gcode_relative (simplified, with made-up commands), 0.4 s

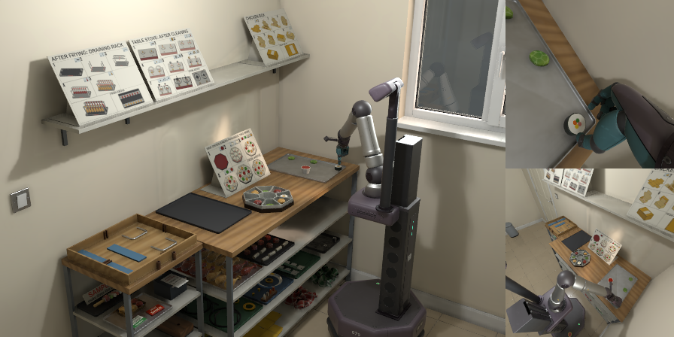R 451 -336 59, 0 0 -100, 49 -87 1, 30, tips 15 16 124, 15 78 125, 7 43 74, -10 40 66, -21 39 60. Base. Camera -1119 2803 1406, 53 -76 -37, -82 -57 0

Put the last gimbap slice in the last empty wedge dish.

G91 G1 X1.0 Y5.0 Z-18.8 A0.4 B0.3 C0.0 S34.6
M100 (thumb) -0.1 -3.3 0.0
M100 (index) 0.0 2.8 0.0
